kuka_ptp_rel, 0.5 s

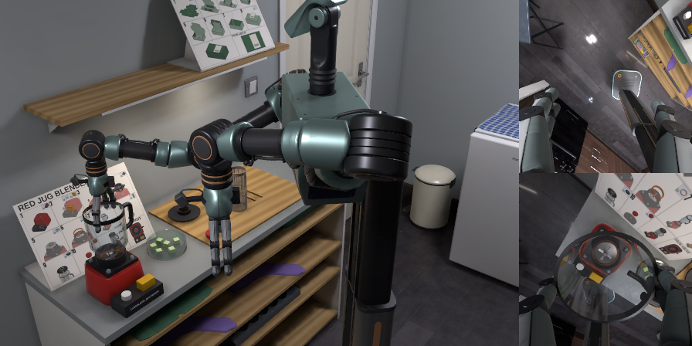R joints 55 -4 48 -2 -102 99, 665 -203 276, 1 -1 -100, -11 -99 1, 115, tips 0 -67 146, 12 66 146, -12 66 146. L joints 13 121 139 -59 77 -48, 313 328 505, 0 0 -100, 0 -100 0, 126, tips 0 75 145, 12 -74 147, -12 -74 147. Torso joints 942. Base. Camera 305 1266 1158, -7 -88 -46, -100 9 -2

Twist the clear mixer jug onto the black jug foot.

R: PTP_REL {A1 0.23, A2 -0.22, A3 1.25, A4 -0.35, A5 -0.78, A6 0.37}
R: GRIP(100.1)
L: PTP_REL {A1 0.51, A2 -1.10, A3 0.17, A4 -0.54, A5 0.95, A6 0.51}
